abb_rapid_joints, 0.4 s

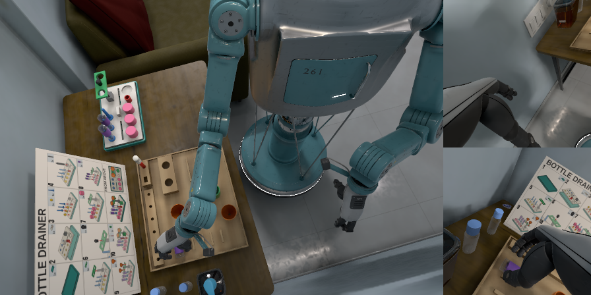R joints 25 12 4 83 -22 -81 75, 535 -427 807, 20 4 -98, 21 -98 0, 39, tips 15 20 124, 24 74 126, 7 74 125. L joints 37 8 -48 107 14 -108 51, 421 37 881, -28 0 -96, -96 0 28, 96, tips 15 12 123, 21 -106 124, 4 -106 125. Torso joints 330. Base. Camera 592 -231 1717, -39 -6 -92, 1 100 -7
T_ROB_R: MoveAbsJ [25.4,11.8,4.2,82.8,-21.9,-80.7,75.0], vmax, fine, tool0;
T_ROB_R: g_MoveTo 38.8;
T_ROB_R: Set_thumb [14.7,20.1,124.2];
T_ROB_R: Set_index [23.9,73.6,125.5];
T_ROB_R: Set_middle [6.5,74.1,125.0];
T_ROB_L: MoveAbsJ [37.1,7.8,-47.7,107.2,13.6,-108.0,51.0], vmax, fine, tool0;
T_ROB_L: g_MoveTo 96.0;
T_ROB_L: Set_thumb [15.2,12.0,123.1];
T_ROB_L: Set_index [21.2,-105.6,124.2];
T_ROB_L: Set_middle [4.1,-106.2,125.3];
Set_torso [329.7];
Set_base [0.0,0.0,0.0];

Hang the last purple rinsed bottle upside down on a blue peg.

T_ROB_R: MoveAbsJ [25.2,11.7,4.2,81.9,-22.0,-79.7,75.4], vmax, fine, tool0;
T_ROB_R: g_MoveTo 38.9;
T_ROB_R: Set_thumb [15.0,20.6,124.2];
T_ROB_R: Set_index [23.9,73.5,124.8];
T_ROB_R: Set_middle [6.5,74.2,124.9];
Set_base [0.1,-0.1,0.0];
